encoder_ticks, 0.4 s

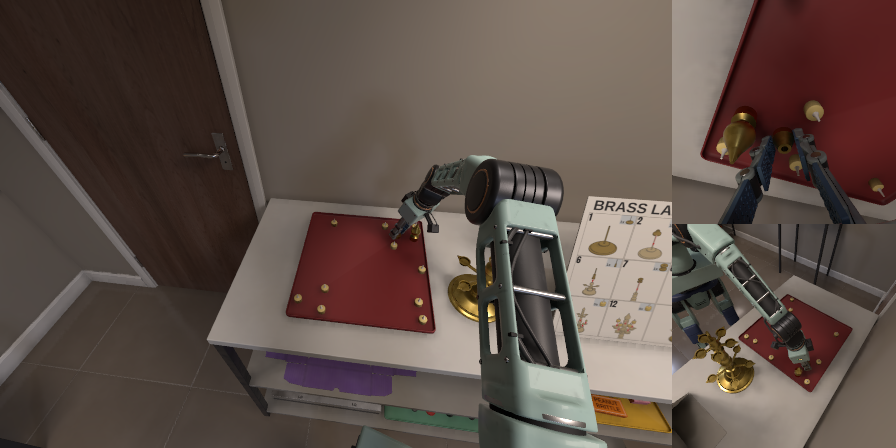R joints -10 65 6 63 14 39 -56, 701 226 30, 18 29 -94, -85 52 0, 29. Torso joints 407. Camera -4 166 727, 66 27 -70, 38 -93 0
1933,2792,2116,2761,2205,2493,1408,29,407

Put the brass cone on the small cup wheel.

1926,2744,2098,2788,2223,2511,1415,0,408
